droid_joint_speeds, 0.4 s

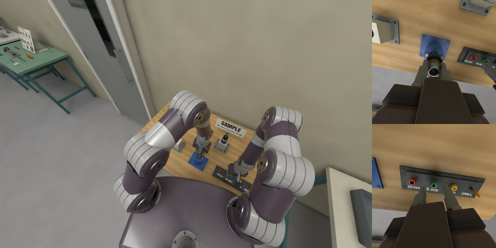R joints 10 38 38 119 -1 -15 -9, 286 -229 69, 0 0 -100, 0 -100 0, 45. L joints -34 32 26 103 0 20 16, 358 -10 153, -1 0 -100, -30 -95 0, 31. Torso joints 860. Base. Camera 16 13 878, 59 12 -80, 19 -98 0

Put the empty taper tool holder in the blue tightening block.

[0.01, 0.00, 0.00, 0.00, 0.00, -0.01, 0.00, 0.52, 0.00, 0.20, 0.07, -0.12, 0.00, -0.15, 0.00, 0.78, 0.000, 0.000, 0.000, 0.000]
